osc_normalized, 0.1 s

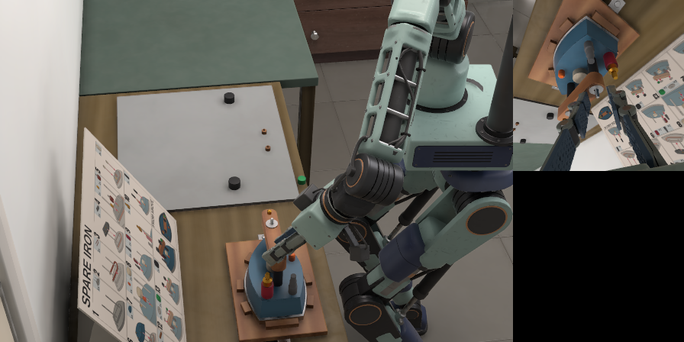R 366 438 937, 46 -29 -84, 54 84 0, 30. Base. Camera 420 1418 1988, -1 -75 -66, -100 1 1

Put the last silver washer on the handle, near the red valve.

[0.000, 0.000, 0.000, 0.000, 0.000, 0.000, 0.56, 0.000, 0.000, 0.000]
